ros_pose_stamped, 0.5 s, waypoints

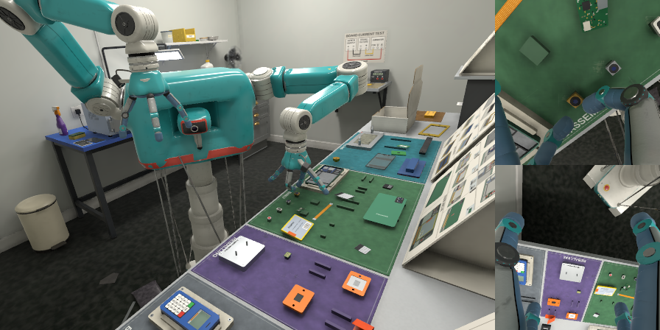R 397 -136 287, 0 0 -100, 0 100 0, 126, tips 0 -73 123, 72 0 123, 0 72 123, -72 0 123. L 372 234 29, 1 -1 -100, 54 -84 1, 17, tips 0 16 111, 96 0 109, 0 -15 111, -93 0 111. Base. Camera 1071 -145 447, -88 29 -39, 34 94 -7
right_pose: {position: {x: 0.3967, y: -0.1361, z: 0.2865}, orientation: {x: 0.000, y: -1.000, z: 0.000, w: 0.001}}
right_gripper: {position: 0.1261}
right_thumb: {thumb_x: 0.0000, thumb_y: -0.0726, thumb_z: 0.1232}
right_index: {index_x: 0.0724, index_y: 0.0000, index_z: 0.1233}
right_middle: {middle_x: 0.0000, middle_y: 0.0724, middle_z: 0.1233}
right_ring: {ring_x: -0.0724, ring_y: 0.0000, ring_z: 0.1233}
left_pose: {position: {x: 0.3724, y: 0.2339, z: 0.0288}, orientation: {x: 0.959, y: 0.284, z: 0.004, w: 0.004}}
left_gripper: {position: 0.0173}
left_thumb: {thumb_x: 0.0000, thumb_y: 0.0159, thumb_z: 0.1114}
left_index: {index_x: 0.0960, index_y: 0.0000, index_z: 0.1085}
left_middle: {middle_x: 0.0000, middle_y: -0.0149, middle_z: 0.1112}
left_ring: {ring_x: -0.0934, ring_y: 0.0000, ring_z: 0.1110}
base: {forward: 0.0000, left: 0.0000, turn_left: 0.000}

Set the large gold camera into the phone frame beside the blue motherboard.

right_pose: {position: {x: 0.3967, y: -0.1360, z: 0.2866}, orientation: {x: 0.000, y: -1.000, z: 0.000, w: 0.001}}
left_pose: {position: {x: 0.3735, y: 0.2349, z: 0.0146}, orientation: {x: 0.959, y: 0.283, z: 0.005, w: -0.001}}
left_gripper: {position: 0.0183}
left_thumb: {thumb_x: 0.0000, thumb_y: 0.0160, thumb_z: 0.1118}
left_index: {index_x: 0.0962, index_y: 0.0000, index_z: 0.1082}
left_middle: {middle_x: 0.0000, middle_y: -0.0154, middle_z: 0.1115}
left_ring: {ring_x: -0.0955, ring_y: 0.0000, ring_z: 0.1089}
base: {forward: -0.0001, left: 0.0000, turn_left: 0.000}
